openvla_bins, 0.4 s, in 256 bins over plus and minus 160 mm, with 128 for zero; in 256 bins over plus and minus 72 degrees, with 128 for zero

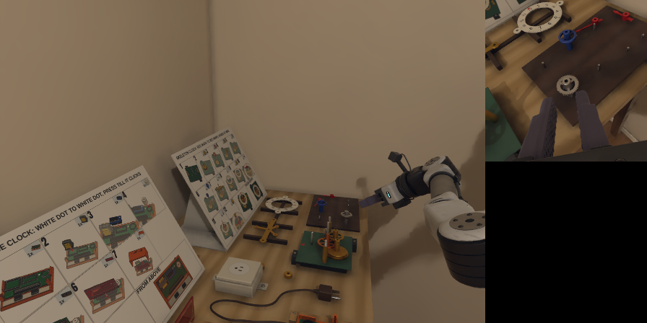R 361 117 977, -51 41 76, 76 -20 62, 21. Base. Camera 1305, -2 -96 -29

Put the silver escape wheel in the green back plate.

118 132 141 128 129 128 61 128 128 128
